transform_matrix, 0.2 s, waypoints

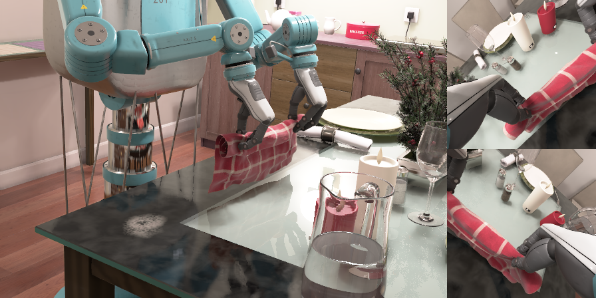R 432 -106 131, -33 6 -94, 94 -4 -34, 0, tips 16 36 125, 22 50 126, 4 47 126. L 442 98 130, -34 -3 -94, -94 5 34, 0, tips 16 -36 125, 21 -51 126, 4 -48 126. Base. Camera 1064 -1104 490, -54 79 -30, 81 58 6
right matrix: 0.062 0.940 -0.334 0.432 0.997 -0.043 0.063 -0.106 0.044 -0.337 -0.940 0.131; gripper: 0.000; thumb: 0.016 0.036 0.125; index: 0.022 0.050 0.126; middle: 0.004 0.047 0.126
left matrix: -0.033 -0.939 -0.343 0.442 -0.999 0.045 -0.027 0.098 0.041 0.341 -0.939 0.130; gripper: 0.000; thumb: 0.016 -0.036 0.125; index: 0.021 -0.051 0.126; middle: 0.004 -0.048 0.126
base: 0.000 0.000 0.000

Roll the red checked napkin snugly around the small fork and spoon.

right matrix: 0.061 0.941 -0.331 0.432 0.997 -0.043 0.063 -0.106 0.045 -0.334 -0.941 0.131; thumb: 0.016 0.048 0.122; index: 0.021 0.042 0.123; middle: 0.004 0.045 0.124
left matrix: -0.033 -0.941 -0.337 0.442 -0.999 0.044 -0.026 0.098 0.040 0.336 -0.941 0.131; thumb: 0.016 -0.047 0.121; index: 0.021 -0.045 0.124; middle: 0.004 -0.044 0.124
base: 0.000 -0.001 0.000
